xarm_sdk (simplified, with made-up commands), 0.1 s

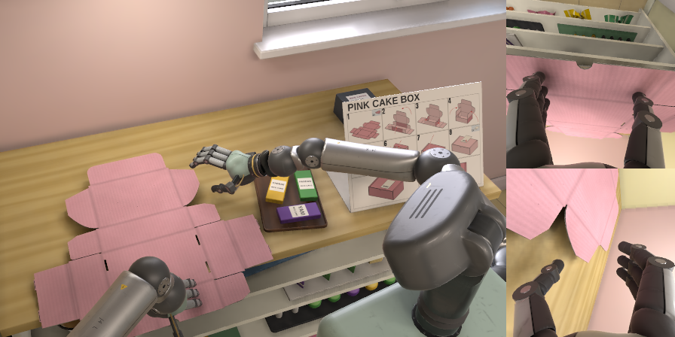R 790 31 948, 65 59 -48, 35 33 88, 83, tips 0 -51 145, 23 49 147, 0 49 147, -23 49 147. L 511 267 871, 49 -11 -87, 12 99 -5, 126, tips 0 76 145, 23 -74 146, 0 -74 146, -23 -74 146. Base. Camera -191 449 1920, 65 -37 -67, -47 -88 3
right.set_servo_cartesian([789.6, 31.5, 947.5, 118.7, 0.5, 132.5])
right.set_gripper_position(561)
right.move_thumb(0.0, -51.5, 144.7)
right.move_index(23.0, 49.3, 146.6)
right.move_middle(0.0, 49.4, 146.7)
right.move_ring(-23.0, 49.4, 146.7)
left.set_servo_cartesian([511.3, 266.5, 871.0, -176.4, 29.8, 174.7])
left.set_gripper_position(850)
left.move_thumb(0.0, 76.2, 144.6)
left.move_index(23.0, -74.5, 146.4)
left.move_middle(0.0, -74.3, 146.4)
left.move_ring(-23.0, -74.3, 146.4)
base.move(0.0, 0.0, 0.0)

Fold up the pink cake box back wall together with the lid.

right.set_servo_cartesian([799.9, 42.9, 933.3, 118.7, 0.7, 132.5])
right.set_gripper_position(568)
right.move_thumb(0.0, -51.6, 144.6)
left.set_servo_cartesian([512.1, 265.7, 866.1, -176.4, 29.8, 174.7])
left.move_thumb(0.0, 75.3, 145.0)
left.move_index(23.0, -74.2, 146.5)
left.move_middle(0.0, -74.2, 146.5)
left.move_ring(-23.0, -74.2, 146.5)
base.move(0.1, 0.0, 0.0)
